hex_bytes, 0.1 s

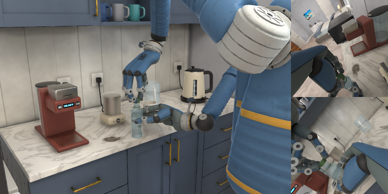R -36 450 1204, -98 14 -13, -13 0 99, 50, tips 27 34 198, 37 110 200, 7 111 200, -22 110 194. L -47 344 1201, 0 100 0, 65 0 76, 22, tips 25 -48 198, 42 -96 200, 11 -97 200, -18 -69 90. Camera 545, 0 28 96, 100 1 0

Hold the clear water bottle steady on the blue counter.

800800800800800800C468008008008008008008008008008008008007FE7FA810800800800F3B800800800800800800800800800800800800
